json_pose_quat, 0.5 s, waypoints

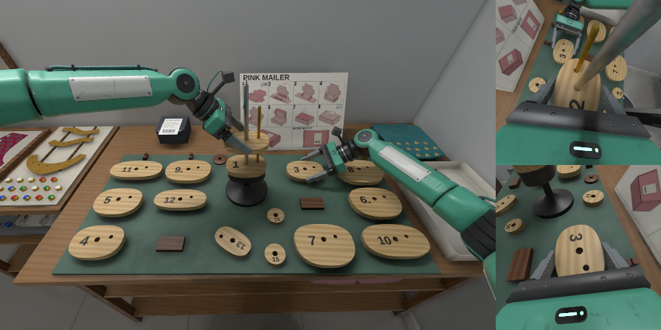R 693 -211 840, 0 82 -57, 100 1 1, 90. L 619 8 1029, -1 -70 -71, -99 -7 8, 88. Base. Head 0 44. Camera 139 0 1397, 72 0 -70, 0 -100 0
{"right": {"position": [0.693, -0.211, 0.840], "rotation": [0.327, -0.622, -0.631, -0.331], "gripper": 0.090}, "left": {"position": [0.619, 0.008, 1.029], "rotation": [0.285, 0.688, -0.618, 0.252], "gripper": 0.088}, "base": [0.000, 0.000, 0.000], "head": [0.003, 0.766]}

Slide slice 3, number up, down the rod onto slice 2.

{"right": {"position": [0.692, -0.211, 0.839], "rotation": [0.326, -0.621, -0.631, -0.332], "gripper": 0.080}, "left": {"position": [0.618, 0.007, 0.951], "rotation": [0.288, 0.689, -0.616, 0.249], "gripper": 0.105}, "head": [0.006, 0.767]}
